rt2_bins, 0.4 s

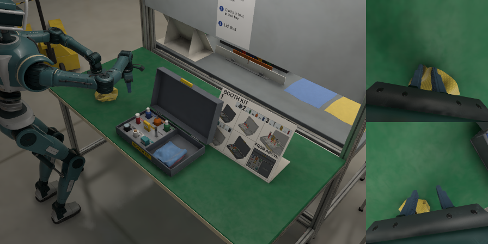R 515 -270 896, 0 1 -100, -48 -88 -1, 46. L 440 -55 817, 0 1 -100, 91 -42 0, 21. Base. Camera -415 -1730 2094, 52 56 -65, 74 -68 1

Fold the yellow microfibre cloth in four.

0 128 128 128 128 128 128 148 128 128 128 128 128 128 224 128 128 128
